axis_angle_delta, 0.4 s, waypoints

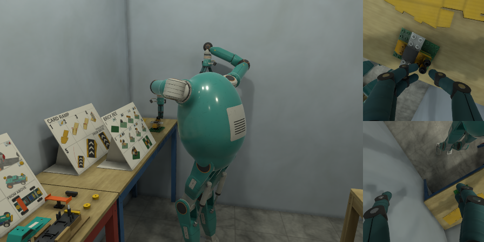R 294 -414 380, 0 1 -100, 0 100 1, 126, tips 0 -75 146, 12 74 147, -12 74 147. L 510 -125 95, -5 8 -100, 75 -66 -9, 20, tips 0 19 146, 12 -18 147, -12 -17 147. Base. Camera -854 1237 568, 62 -74 -26, -76 -65 2

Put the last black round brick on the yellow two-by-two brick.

right position: 0.0 0.0 0.0; rotation: -0.98 -0.18 0.01 0.7
left position: 0.0 0.1 0.0; rotation: -0.76 -0.65 0.09 3.6; gripper: 1.0; thumb: 0.0 -0.5 0.0; index: 0.0 0.5 0.0; middle: 0.0 0.5 0.0
base: 0.0 0.0 0.0
